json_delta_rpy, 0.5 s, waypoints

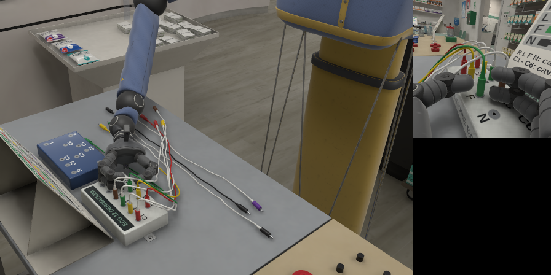R 774 -169 69, 58 81 -3, 81 -58 5, 22, tips 0 -23 158, 15 21 160, -15 21 160. Base. Camera 1382 607 836, -64 -55 -54, -67 75 3

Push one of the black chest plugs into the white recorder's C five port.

{"arm": {"position": {"x": -9.8, "y": -14.1, "z": 5.9}, "rotation": {"roll": 0.2, "pitch": -0.1, "yaw": 0.0}, "grip": 0.13, "thumb": {"thumb_x": 0.0, "thumb_y": 0.8, "thumb_z": 0.3}, "index": {"index_x": 0.0, "index_y": -0.9, "index_z": 0.1}, "middle": {"middle_x": 0.0, "middle_y": -1.0, "middle_z": 0.0}}, "base": {"forward": 0.4, "left": 0.6, "turn_left": 0.0}}
